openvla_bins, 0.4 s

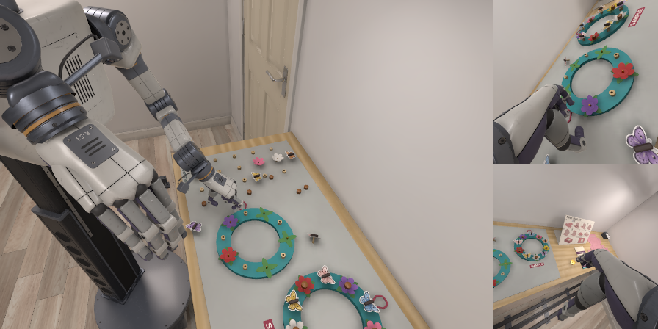R -138 66 362, 0 73 68, 87 34 -37, 96, tips 15 -12 123, 21 106 124, 4 106 125, -13 107 122, -28 104 102. L -73 145 924, 0 73 68, -97 -16 17, 30, tips 16 -16 107, 16 -78 108, 7 -43 75, -10 -40 66, -21 -39 59. Base. Camera 800, 0 -73 -68

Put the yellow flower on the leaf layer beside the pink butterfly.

128 128 128 128 128 128 255 128 128 128 128 128 128 128 128 128 128 128 128 128 128 128 91 84 173 127 160 158 79 128 128 128 128 128 128 128 128 128 128 128 128 128 128 128 128 128 128
